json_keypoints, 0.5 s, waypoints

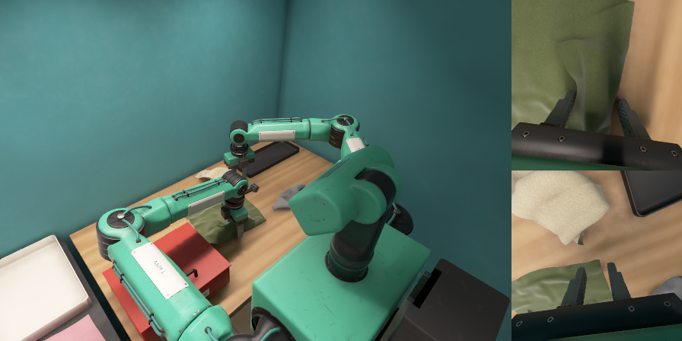R 648 -251 81, 0 0 -100, -26 -96 0, 32. L 499 -98 16, 0 0 -100, -98 22 0, 64. Base. Camera -63 374 841, 56 -56 -61, -69 -72 3
{"right": {"points": [648.1, -250.4, 201.0, 655.0, -225.7, 80.9, 641.3, -275.8, 81.1]}, "left": {"points": [499.3, -98.0, 136.3, 458.2, -89.2, 16.4, 539.8, -107.3, 16.2]}, "base": [0.0, 0.0, 0.000]}

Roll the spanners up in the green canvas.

{"right": {"points": [648.1, -250.4, 201.0, 655.1, -225.7, 80.9, 641.3, -275.8, 81.1]}, "left": {"points": [499.1, -97.0, 183.4, 458.1, -90.1, 63.4, 540.3, -104.7, 63.5]}}
